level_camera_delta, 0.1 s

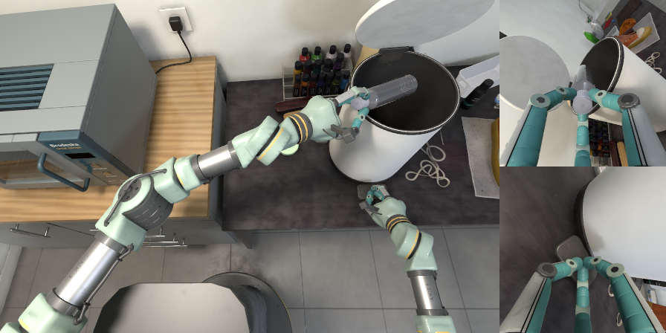R 315 880 277, -6 63 78, 84 -39 38, 1, tips 0 -9 146, 8 4 147, -7 4 147. L 192 520 369, 86 20 47, 32 49 -81, 22, tips 0 18 145, 16 -9 146, -18 -10 146. Camera 911, -9 91 40, 100 10 0

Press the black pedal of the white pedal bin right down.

R500502500500500500499t500507501i499500499m501499499 L500500501500500500511t500507499i504497499m496498499
